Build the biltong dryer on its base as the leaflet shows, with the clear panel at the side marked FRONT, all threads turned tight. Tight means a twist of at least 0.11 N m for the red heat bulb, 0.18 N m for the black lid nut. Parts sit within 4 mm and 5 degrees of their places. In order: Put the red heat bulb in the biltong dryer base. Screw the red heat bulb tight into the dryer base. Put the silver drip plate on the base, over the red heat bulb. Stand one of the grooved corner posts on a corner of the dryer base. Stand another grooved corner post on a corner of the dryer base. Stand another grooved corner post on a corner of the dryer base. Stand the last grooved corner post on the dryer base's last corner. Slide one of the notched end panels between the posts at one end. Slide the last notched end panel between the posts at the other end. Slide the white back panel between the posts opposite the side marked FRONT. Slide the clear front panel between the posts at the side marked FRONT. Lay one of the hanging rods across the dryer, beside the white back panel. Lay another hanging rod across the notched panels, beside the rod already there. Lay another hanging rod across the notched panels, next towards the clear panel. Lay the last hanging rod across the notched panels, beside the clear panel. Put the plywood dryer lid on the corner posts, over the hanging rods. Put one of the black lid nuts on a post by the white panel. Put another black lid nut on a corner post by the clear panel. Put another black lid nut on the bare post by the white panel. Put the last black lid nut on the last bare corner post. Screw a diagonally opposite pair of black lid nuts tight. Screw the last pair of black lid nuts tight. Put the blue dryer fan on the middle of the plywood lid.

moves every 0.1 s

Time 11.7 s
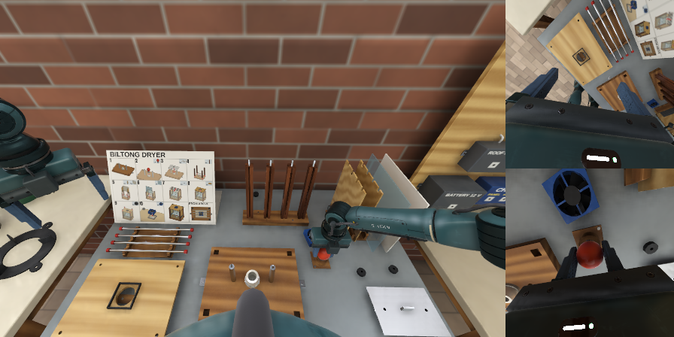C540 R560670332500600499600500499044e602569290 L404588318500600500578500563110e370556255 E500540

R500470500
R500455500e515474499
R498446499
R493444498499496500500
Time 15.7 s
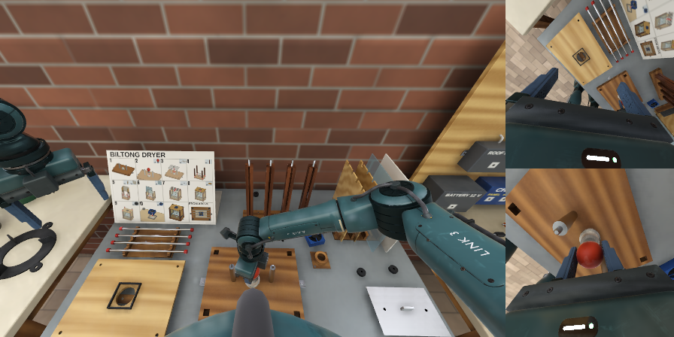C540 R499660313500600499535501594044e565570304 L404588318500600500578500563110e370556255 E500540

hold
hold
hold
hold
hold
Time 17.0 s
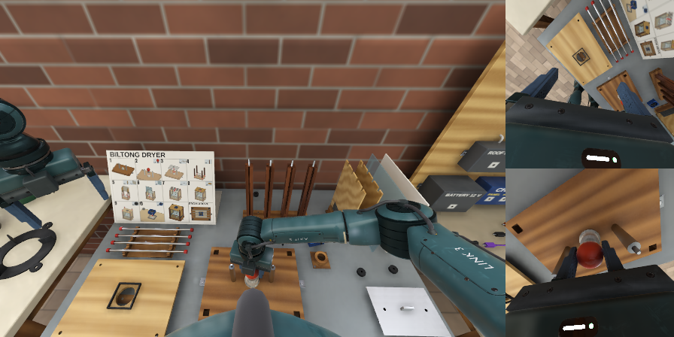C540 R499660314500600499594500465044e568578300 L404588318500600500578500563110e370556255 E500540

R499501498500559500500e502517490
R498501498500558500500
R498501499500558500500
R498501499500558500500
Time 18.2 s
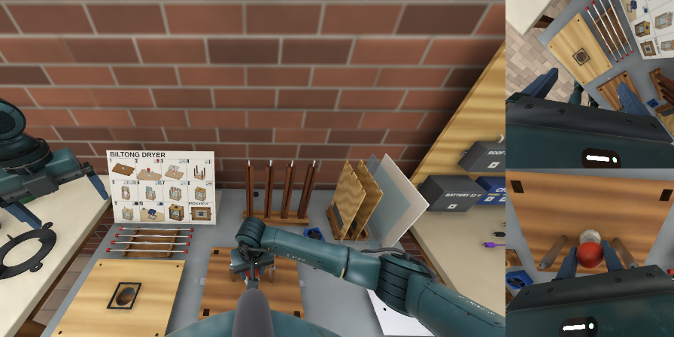C540 R499661313500600499401500486044e568597285 L404588318500600500578500563110e370556255 E500540

R499501501501558499500
R499501501501558499500
R500501501501558499500e493510488
R500501501501558499500e497503496
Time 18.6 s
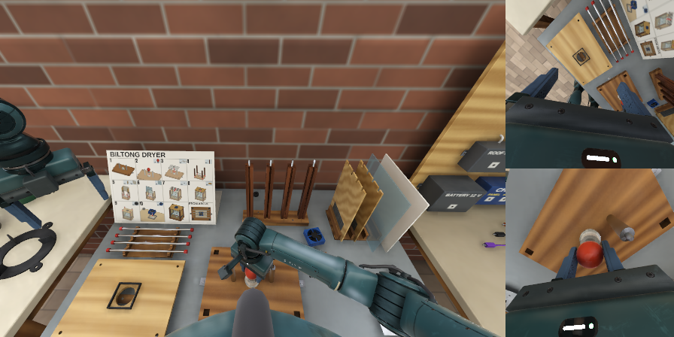C540 R499661313500600500426500567044e565603279 L404588318500600500578500563110e370556255 E500540

R500501501500558499500e499499501
R501501501500554500500e498502498
R501501500500534500500
hold
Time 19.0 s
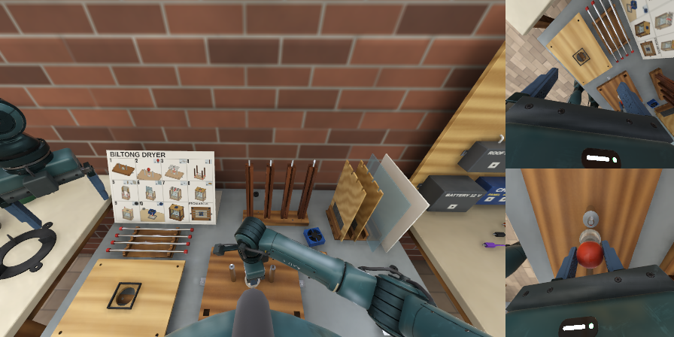C540 R499661313500600499479501598044e565604278 L404589318500600500578500563110e370556255 E500540

hold
R501501500500500499500
hold
hold
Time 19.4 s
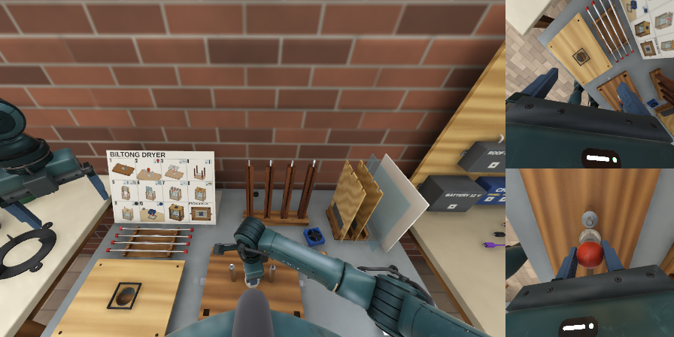C540 R499661314501600499480501598044e564604278 L404589318500600500578500563110e370556255 E500540

R501501500500475500510
R501501500499450500500
R501501500499441500500
R501501501499440501500
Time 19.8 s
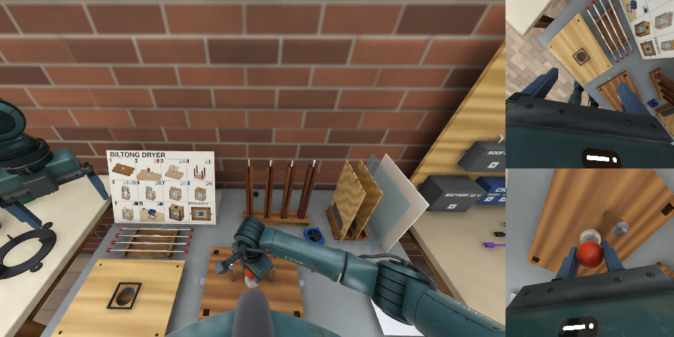C540 R499661313501600499429501571044e567600283 L404588318500600500578500563110e370556255 E500540

R501501501499440500500
R500501502500441500500
R499500501500440501500
R500499500499440501500
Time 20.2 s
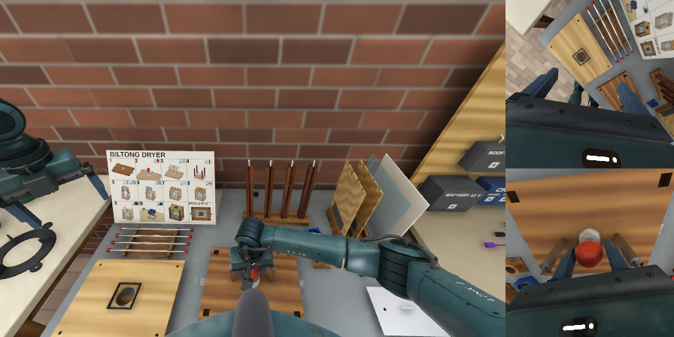C540 R499661313501600500401500488054e569593289 L404589318500600500578500563110e370556255 E500540

R500500500499441500500
R500500500499441500500
R499499500499441500500
R499499500499441501500
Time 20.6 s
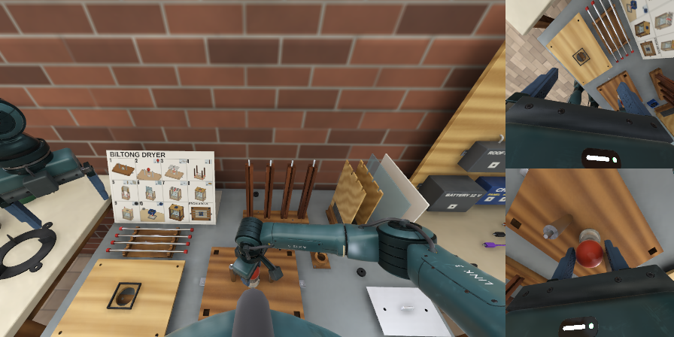C540 R499661313501600499458500409054e569586295 L404588318500600500578500563110e370556255 E500540

R500500500499441501500
R500500501500441500500
R500500501500441500500
R500500500499441500500
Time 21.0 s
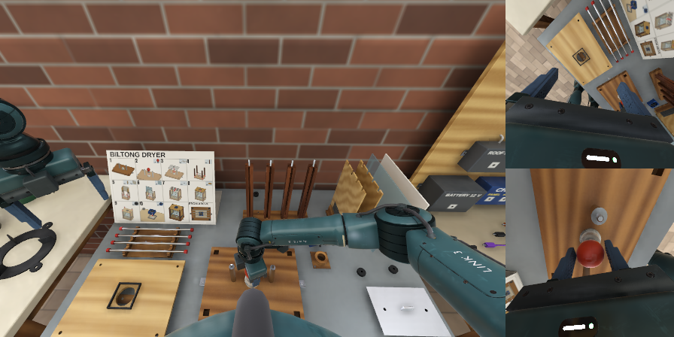C540 R499661313501600500545499411054e568580299 L404589318500600500578500563110e370556255 E500540

R500499500499441500500
R500499500499441500500
R499500500499440500500
R499500500499441500500
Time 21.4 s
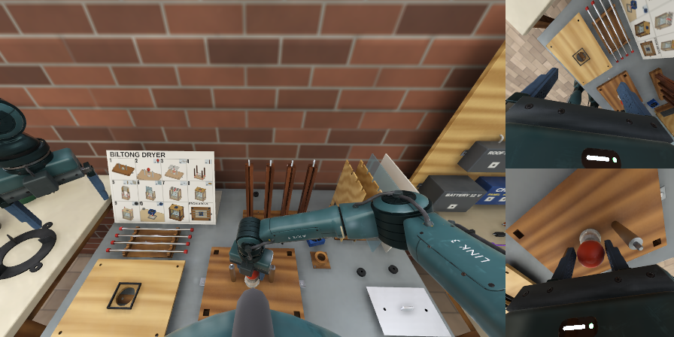C540 R499661313501600499595499468054e566574302 L404588318500600500578500563110e370556255 E500540

R500500500499441500500
R500500500499448500485
R500500500500488500500
R500500500500532500500
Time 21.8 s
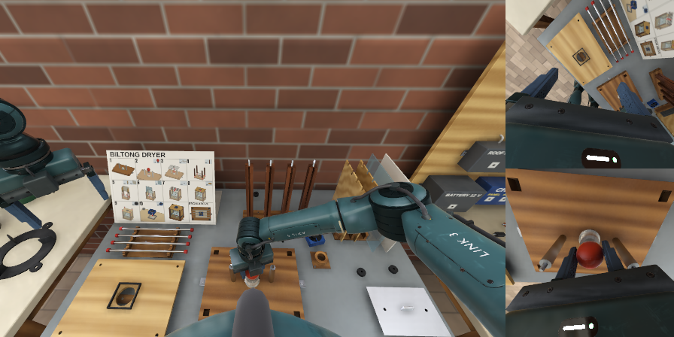C540 R499661314501600499598499519044e565570304 L404589318500600500578500563110e370556255 E500540

R499500499500552500500
R499500499501556500500
R499500499501557500500
R498500499501557501500
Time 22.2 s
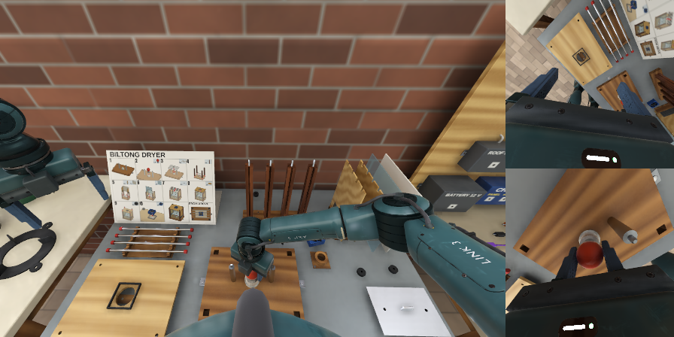C540 R500661313501600499581499441043e567575302 L404588318500600500578500563110e370556255 E500540

R498500499501556501500
R498500499501556501500
R497500500501556501500
R497501500501557501500
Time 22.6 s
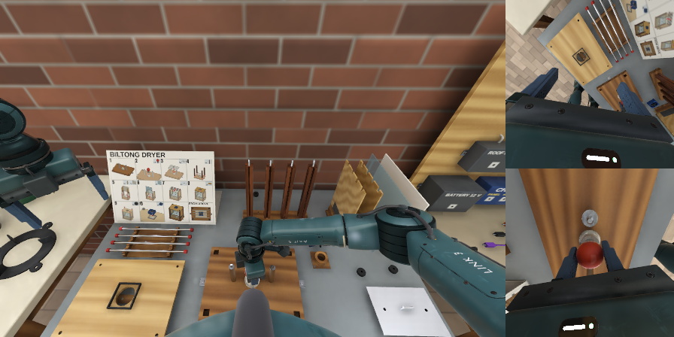C540 R500661313501600499520498402043e568580299 L404588318500600500578500563110e370556255 E500540

R497501500502556500500
R497501500502556500500
R497501501502557500500
R498501501502556500500
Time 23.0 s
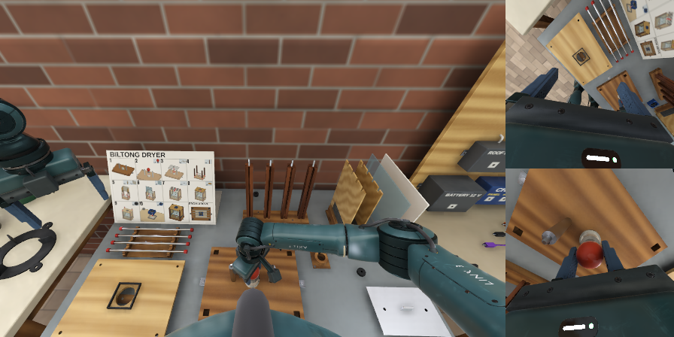C540 R499661313501600499433500426044e569586295 L403588318500600500578500563110e370556255 E500540

R498501501502557500500
R498501501501556500500
R498501501501556500500e497517485
R499501501501557500500
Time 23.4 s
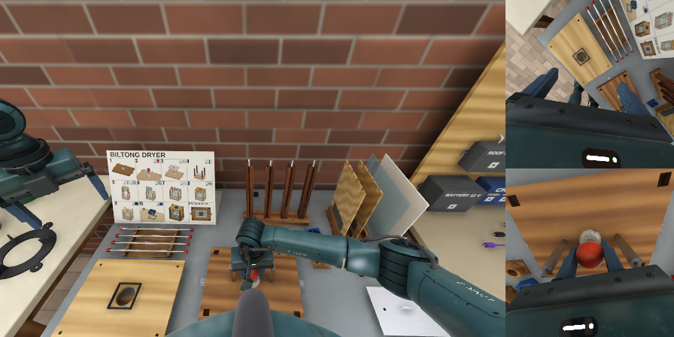C540 R499662313500600499400500501043e569593289 L404589318500600500578500563110e370556255 E500540

R499501501501556499500
R499501501501556499500
R500501501501557499500
R500501501501553500500
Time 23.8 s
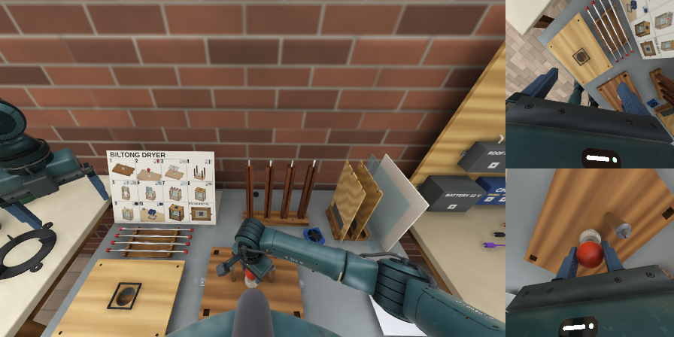C540 R499662313501600499433501575043e567599283 L404589318500600500578500563110e370556255 E500540

R500501501500533500500
R501501500500512500500
hold
hold
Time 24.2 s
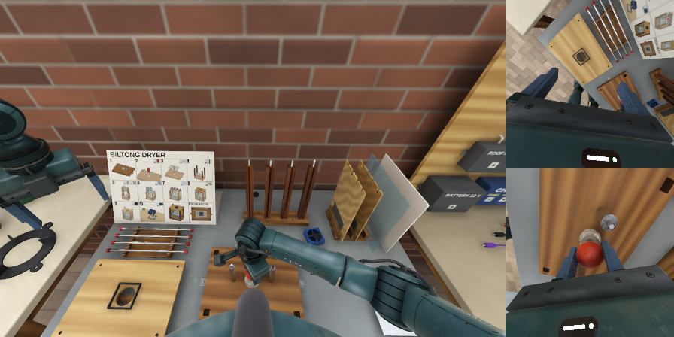C540 R499662313500600499450501586043e566601281 L404589318500600500578500563110e370556255 E500540

R501501500500475500510
R501500501500450500500
R500500501499441500500
R499500500499441500500
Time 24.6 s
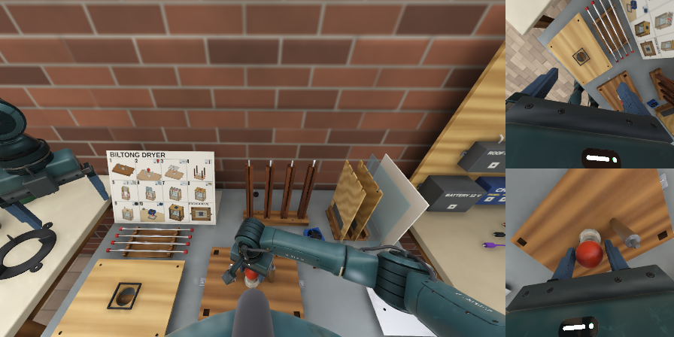C540 R499662313501600499410501543053e568597286 L404589318500600500578500563110e370556255 E500540

R500500500499441500500
R500499500499440501500
R500499500499441501500
R500500500499440501500
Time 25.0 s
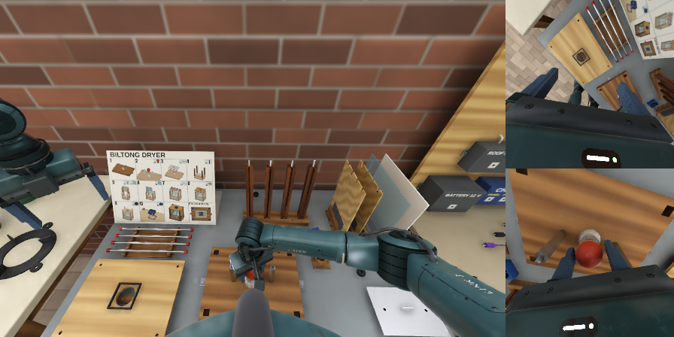C540 R499662313501600499415500447053e569590292 L404589318500600500578500563110e370556255 E500540

R500500501500441500500
R500500501500441500500
R499499500499441500500
R500499500499441500500
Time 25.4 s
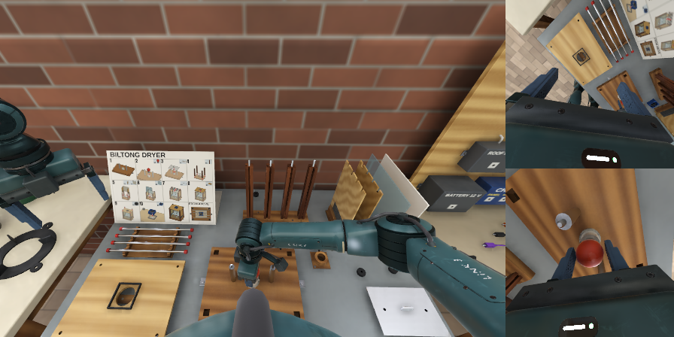C540 R499662313501600500489500401053e568583297 L404589318500600500578500563110e370556255 E500540

R500500500499441500500
R500500500499441500500
R500500500499441500500
R499500500499441500500
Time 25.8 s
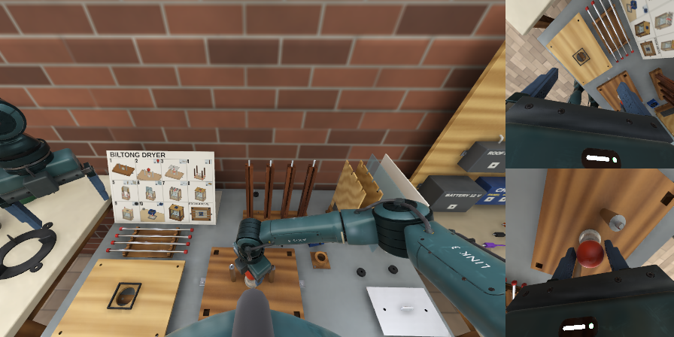C540 R499662313501600500562499422053e567577300 L404589318500600500578500563110e370556255 E500540

R499500500499441500500
R500500500499440500500
R500499500499441500500
R500499500499440500500
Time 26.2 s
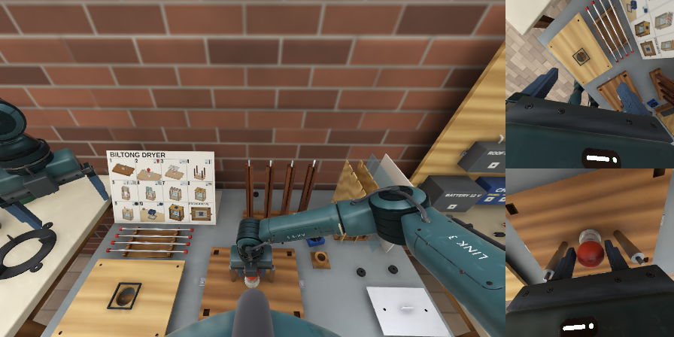C540 R499662313501600500599499511053e565572303 L404589318500600500578500563110e370556255 E500540

R500500500499441500500
R500500501499449500486
R500500501500488500500
R500500500500531500500
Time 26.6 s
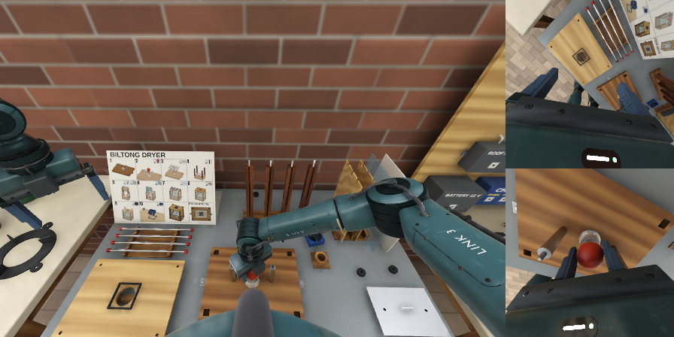C540 R499662314501600500587500550044e564569305 L404589318500600500578500563110e370556255 E500540

R500501499500552500500
R500501499500556500500
R499501498501556500500
R499501498501557500495
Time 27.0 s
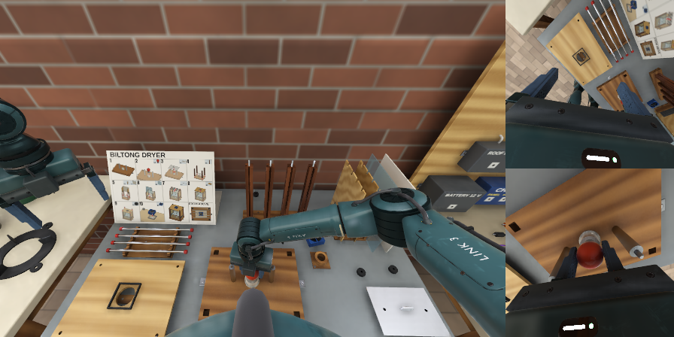C540 R499662314501600500595499470044e565573303 L404589318500600500578500563110e370556255 E500540

R498501498500556500500
R498501498500556501500
R498501498501556501500
R497501499501556500500
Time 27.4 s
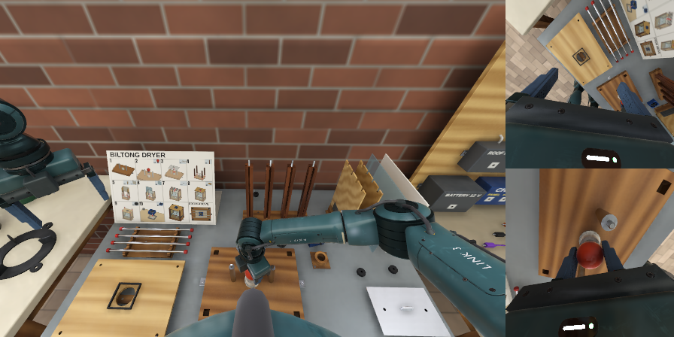C540 R500662313501600499541498409044e567578300 L404589318500600500578500563110e370556255 E500540

R497501499501556501500
R496501500501556501500e503518489
R496501500502556501500
R497501501502556500500
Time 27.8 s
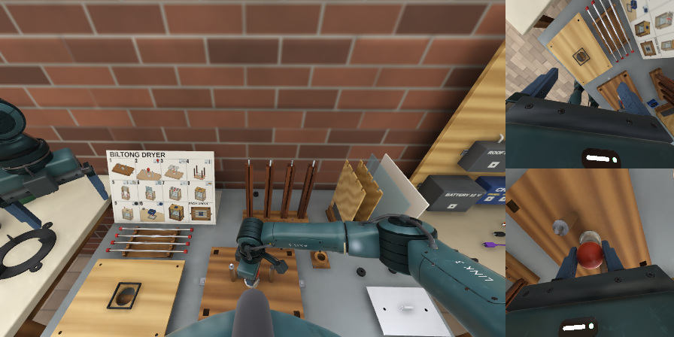C540 R500662313501600499460499408044e569584296 L403588318500600500578500563110e370556255 E500540

R497501501501556500500
R497501501502556500500
R497501502502556500500
R498501502501556500500
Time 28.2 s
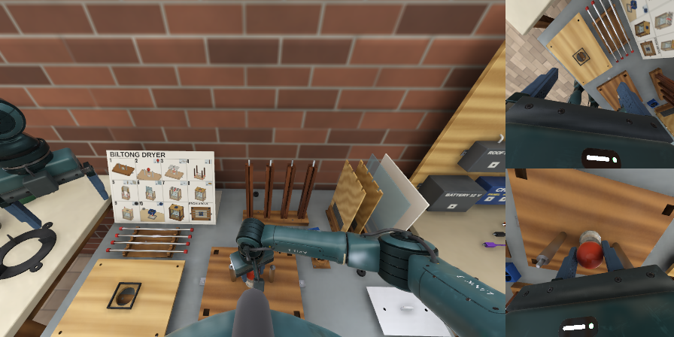C540 R499662313500600499409500459044e569590291 L403588318500600500578500563110e370556255 E500540

R498501502501556499500
R499501502501556499500
R499501502501557499500
R500501502501553499500
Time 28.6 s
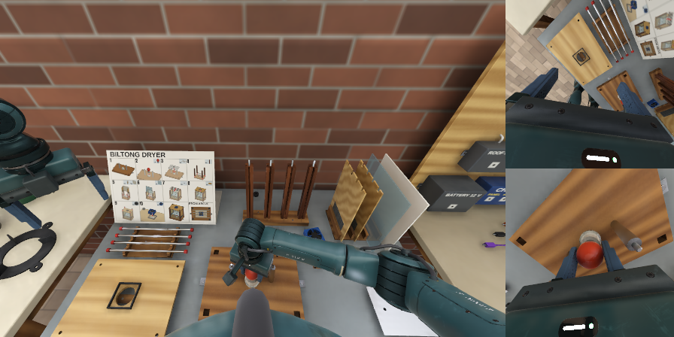C540 R499662313500600499409501541044e568596286 L404588318500600500578500563110e370556255 E500540

R500501502501533499500
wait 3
R500500500500500500500
hold
hold
